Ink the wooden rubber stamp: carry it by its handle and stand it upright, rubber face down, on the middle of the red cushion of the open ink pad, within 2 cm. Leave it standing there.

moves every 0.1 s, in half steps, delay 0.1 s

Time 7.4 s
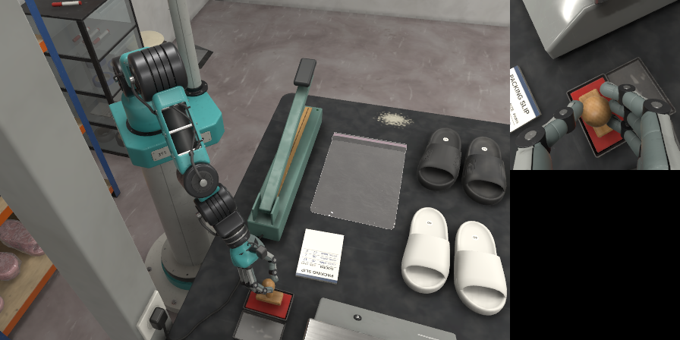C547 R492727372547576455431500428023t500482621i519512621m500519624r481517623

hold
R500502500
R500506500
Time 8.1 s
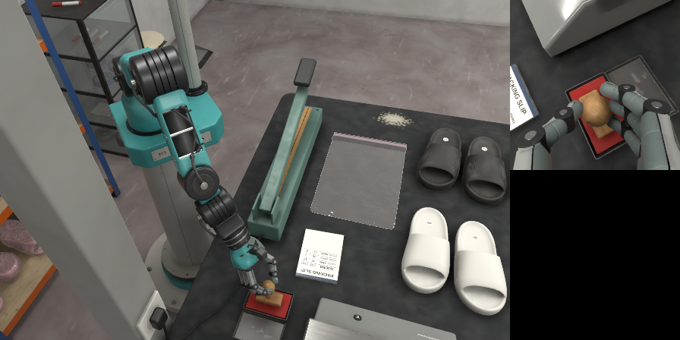C547 R492729372547576455431500428023t500482621i519512621m500519624r481517623

R500500500t500510497i500499500m500489497r500494499
hold
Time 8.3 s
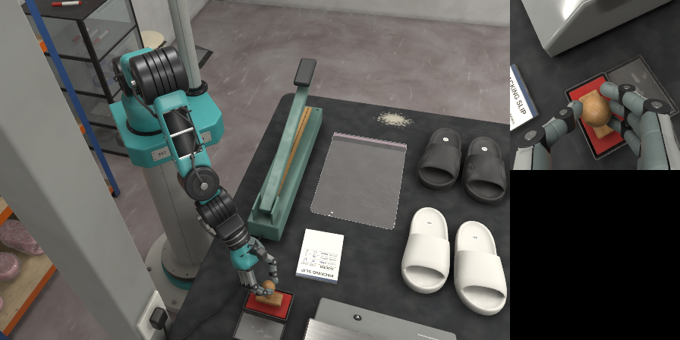C547 R492729373547576455431500428023t500482621i519512621m500519624r481517623

hold
R500500500
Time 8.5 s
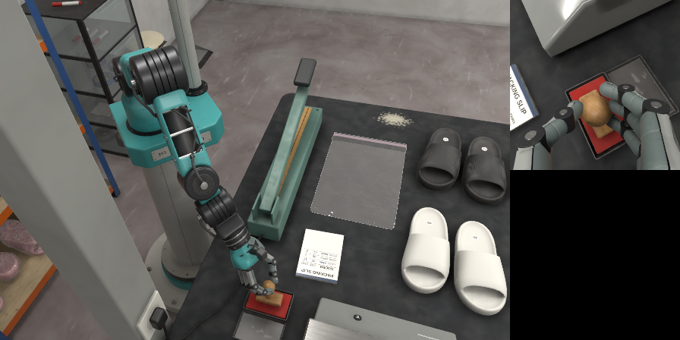C547 R492729373547576455431500428026t500480622i519512621m500521624r481517624

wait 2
Rt500506498m500494498r500497499
Rt500501500m500499500r500499500
Rt500499500i500501500m500501500r500501500
hold
Rt500499500i500502500m500501500r500501500
Rt500499500i500502500m500501500r500502500
Rt500495500i500505501m500505500r500505500
Rt500491499i500511501m500507499r500510499
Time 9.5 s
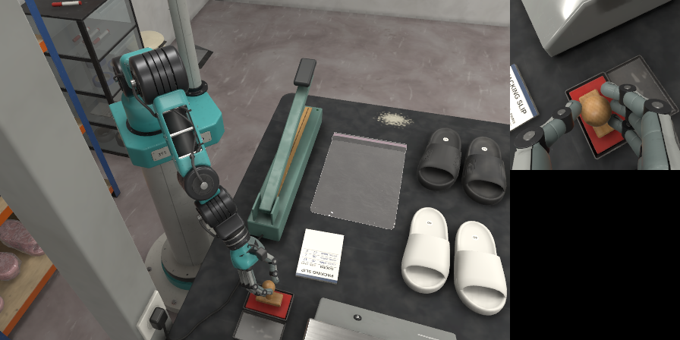C547 R492729373547576455431500428029t500479622i519514622m500522624r481519624

Rt500490499i500514501m500508499r500510499
Rt500493500i500512501m500505500r500507500
